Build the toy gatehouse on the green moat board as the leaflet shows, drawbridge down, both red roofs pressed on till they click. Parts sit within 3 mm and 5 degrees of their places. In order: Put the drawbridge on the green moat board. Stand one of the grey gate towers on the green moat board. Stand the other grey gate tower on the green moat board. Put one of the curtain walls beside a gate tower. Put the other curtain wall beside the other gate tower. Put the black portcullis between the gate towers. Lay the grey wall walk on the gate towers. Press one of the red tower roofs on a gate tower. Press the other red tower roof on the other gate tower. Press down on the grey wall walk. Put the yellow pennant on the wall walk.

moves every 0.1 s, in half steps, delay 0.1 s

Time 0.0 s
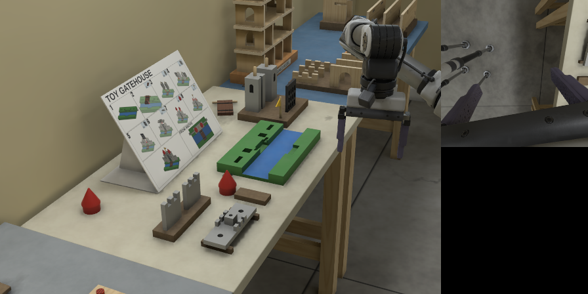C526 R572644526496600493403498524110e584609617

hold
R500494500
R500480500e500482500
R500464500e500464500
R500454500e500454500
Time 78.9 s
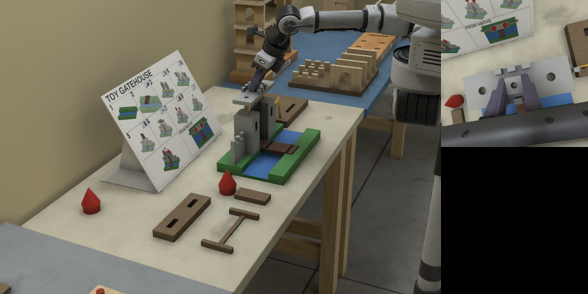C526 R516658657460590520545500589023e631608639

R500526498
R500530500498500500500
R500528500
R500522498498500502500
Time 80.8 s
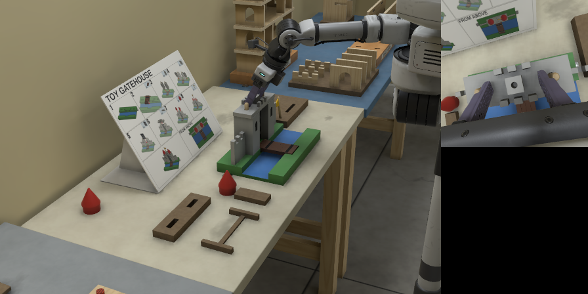C526 R516667657459589519545501589072e631612640

R499468496
R500456474
R500454447
R495464424502500500500
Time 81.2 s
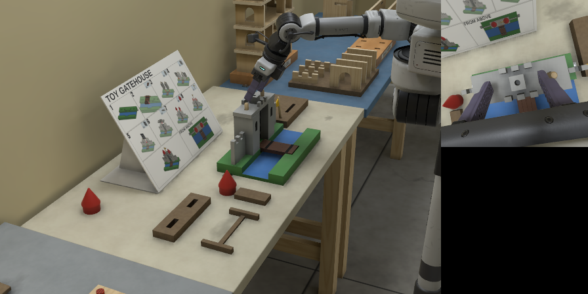C526 R516661655459589519545502589072e631609639

R484478407
R473496401
R467512404500500502500
R462528409
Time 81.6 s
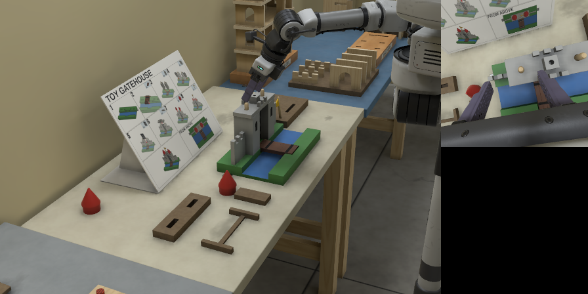C526 R513656636459589520545501589072e627602639

R458536411
R457546418
R458552421
R459560427500498502500
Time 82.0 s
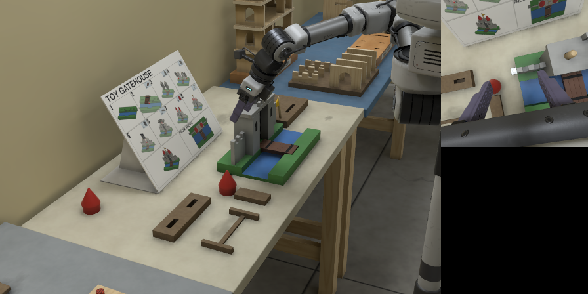C526 R506662619458589520545501589072e612601641

R460566435
R466570447500500502500
R474570460
R484558476
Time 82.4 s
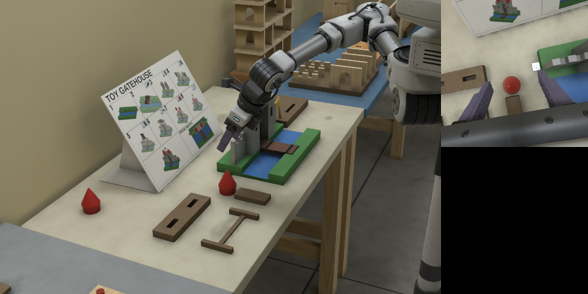C526 R496677602457588521544501590072e594607642

R492542489
R497522496
hold
hold
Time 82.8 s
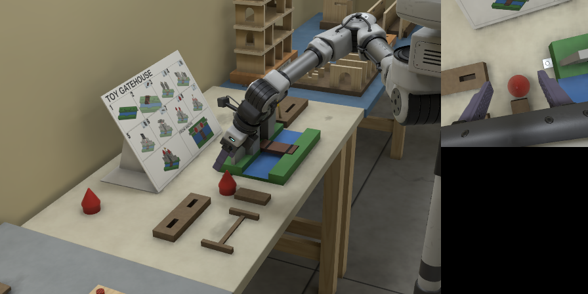C526 R494687599457588521544501590072e588613642

hold
R500512500
R500528500
R500546500
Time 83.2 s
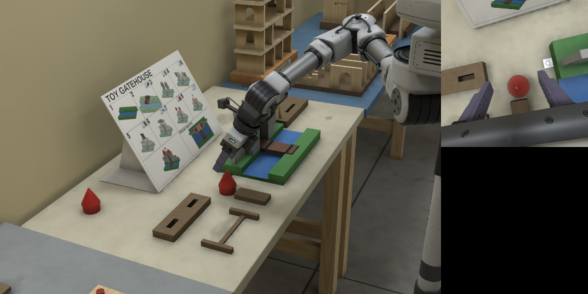C526 R494689599457588521544501590072e588614643

R500558500502500500500
R500560500
R500554500
R500544500
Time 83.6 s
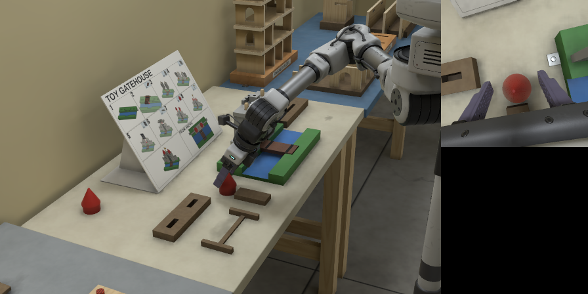C526 R494699599457588521544500590072e586621643

R500530500
R500516500
hold
hold
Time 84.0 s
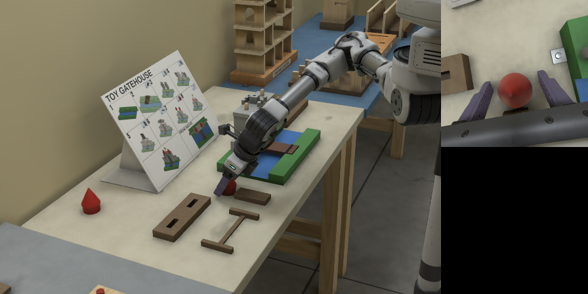C526 R494706599457588521544500590072e585626643

hold
R500500500500500500466
hold
hold
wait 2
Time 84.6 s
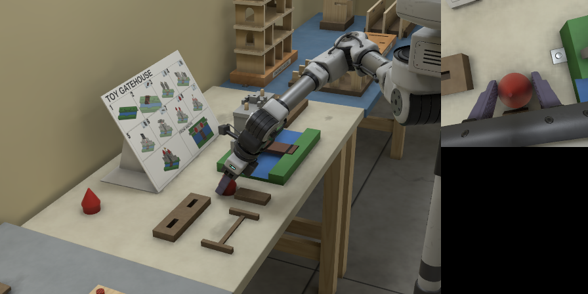C526 R494706599457588521544500590050e585626643

hold
R500492500
R500476500
R500452502
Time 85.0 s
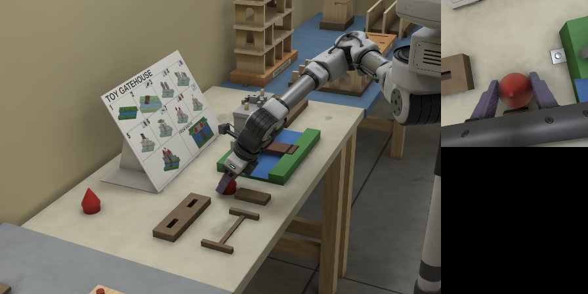C526 R494705599457588521544500590048e585625643

R503430504
R505416509e527442502
R507408519e532438499
R510406529e544436497
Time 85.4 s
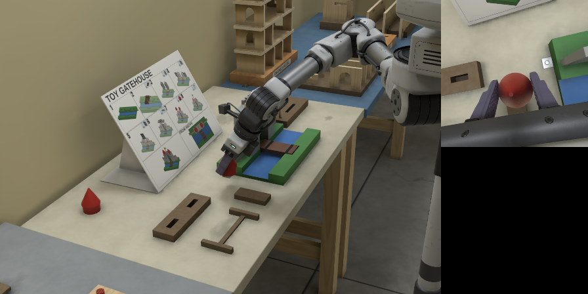C526 R495692600457588521544500590048e589617643

R512408539
R516416550
R519422560
R523432569500500502500
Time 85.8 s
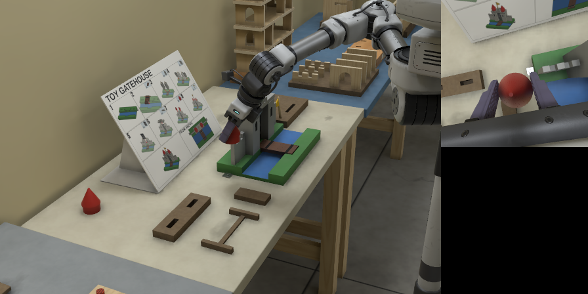C526 R498670610457588521544500590048e599604642

R524440577
R525452583
R526462589
R528474589
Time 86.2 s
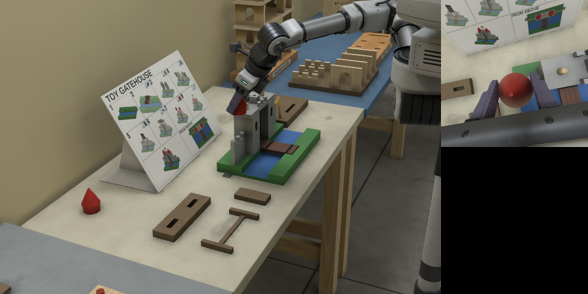C526 R503658627456588521544500590048e614601641

R527488583
R520502566
R513512545
R506512523
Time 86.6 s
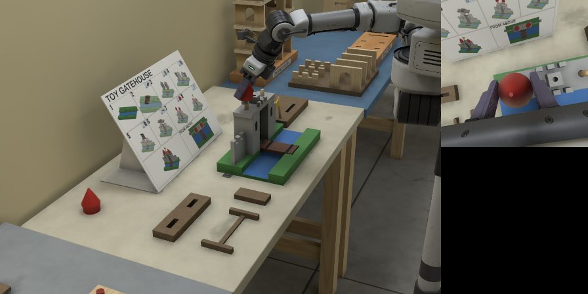C526 R507656642456588521544501590048e624603640

R503506510
hold
hold
hold
R500510498
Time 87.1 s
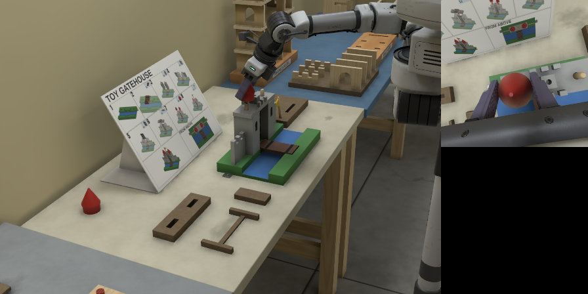C526 R508658645457588521545500590048e625605640

R500520498
R500522498
R500518498
R500518498
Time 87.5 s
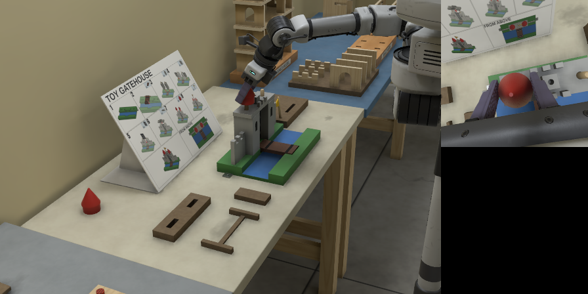C526 R508661645457588521545500590048e625606640

R500522500498500500500
R500524500
R500522500500502500500
R500520498
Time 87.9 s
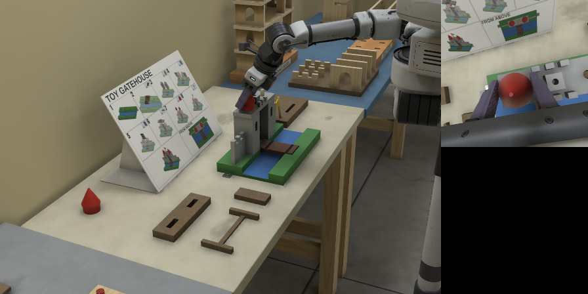C526 R508666645457588520545501590048e625608641

R500524498500500498500
R500526500
R500524498
R500516498
R500508498
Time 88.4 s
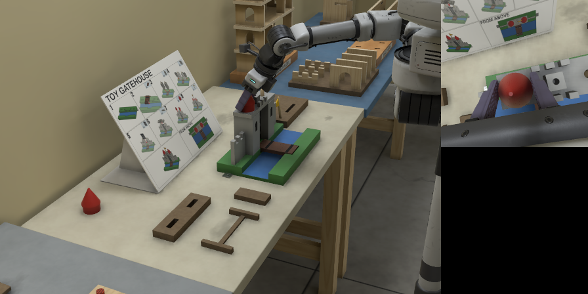C526 R508666645456587522545500589048e624608641

R500500498
R500494498
R500492498
hold
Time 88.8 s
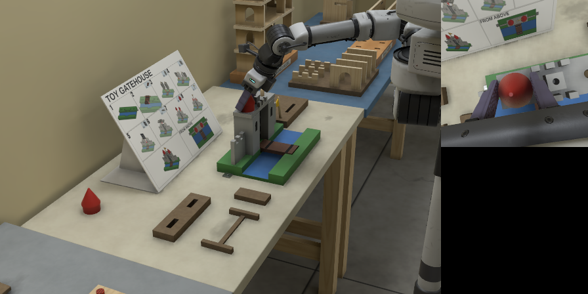C526 R508666645457588522545500589048e624608641

hold
hold
R500500498
R500504498
hold
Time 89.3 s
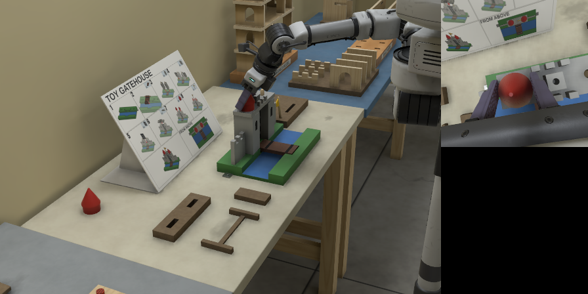C526 R508666645457588522545500589048e624608641

hold
R500500500
hold
R500500498498500500514
R500500498
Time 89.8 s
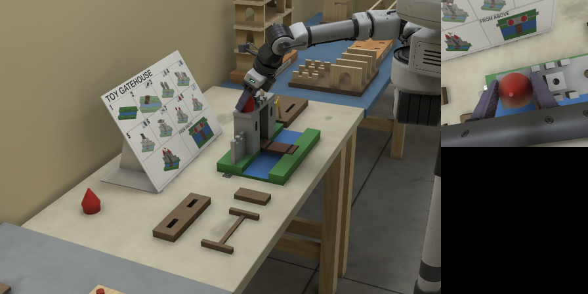C526 R508666645457588522545500589048e624608641

hold
hold
hold
hold
R500498502
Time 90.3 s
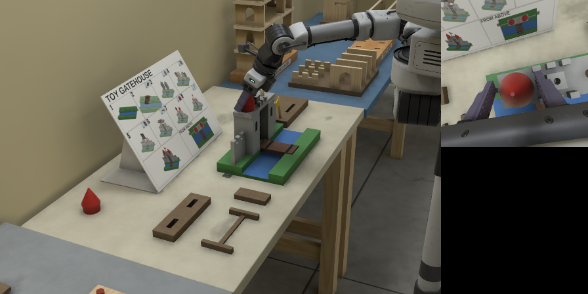C526 R508666645457588521545500589062e624608641

R500484500
R500466498
R493442495
R484428486
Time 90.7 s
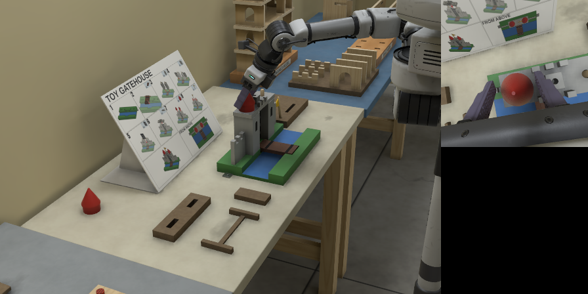C526 R508662645457588521545501589062e624606640

R460438464500498500500
R437460445500496500500
R421484435500494502500
R419502433500492502500
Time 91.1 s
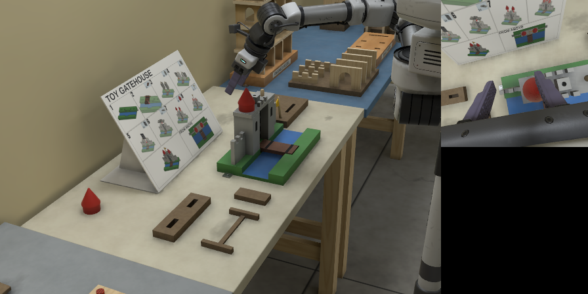C526 R500650638457588520544501590062e615599640

R419514431500492502500
R419520433500494502500
R419526435502494502500
R420528437500492502500
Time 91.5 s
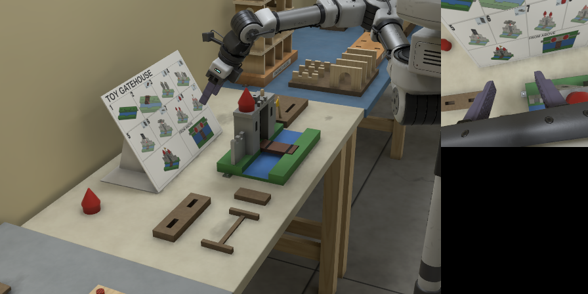C526 R485651625455587519540501592062e596598640

R420530437500492502500
R420532437500492502500
R420536439500492502500
R418536442500492502500
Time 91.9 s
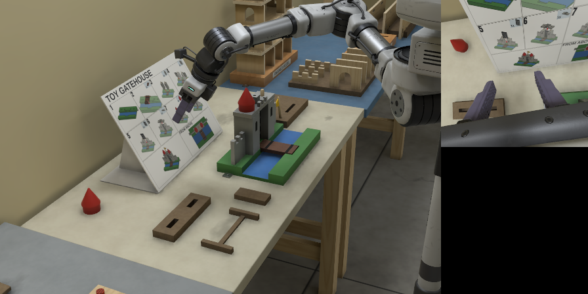C526 R465659609453587516534500594062e576601636

R418538442500494502500
R419538444501494504500
R417540446501492504500
R417540448500492502500
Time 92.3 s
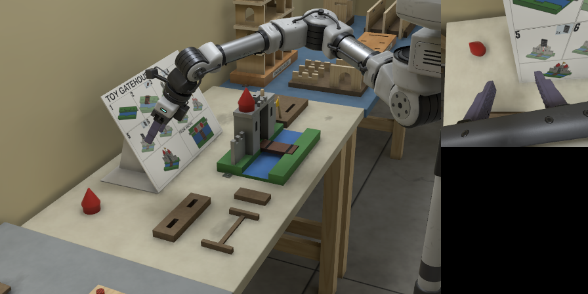C526 R447667596452586514529500596062e557607629

R416542450500492502500
R414542452500492502500
R415544458500494502500
R413544463500494502500
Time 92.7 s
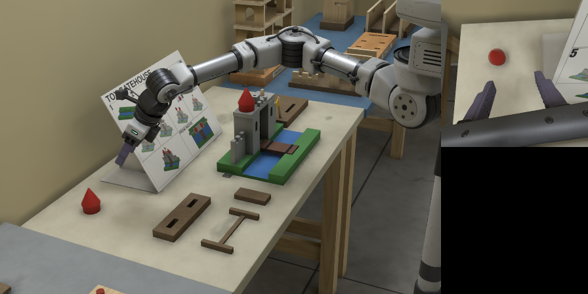C526 R429677585450586512523500597062e540615617

R413542473498496502500
R419536484
R437526497
R455516507
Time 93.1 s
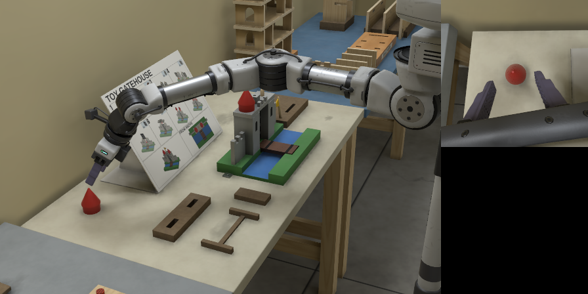C526 R411686578450586510520500598062e527624601

R477508508500500502500
R492502503
hold
hold
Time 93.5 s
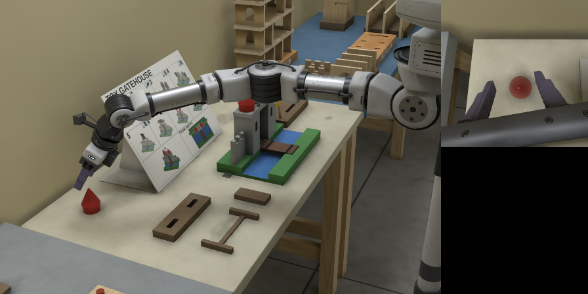C526 R405688579449586510520500598062e523627594

hold
hold
R500512502500500500510
R500526502
R498546502500500502500
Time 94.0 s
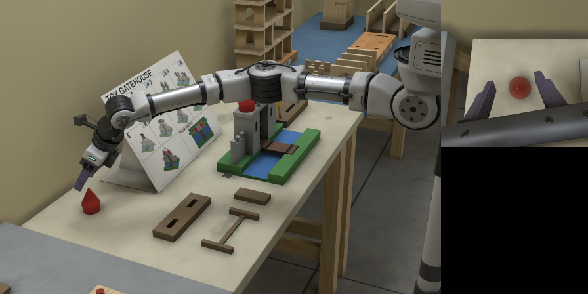C526 R405690579449585510520500598062e523628594

R498558502
R498562502
R500556502
R500544500
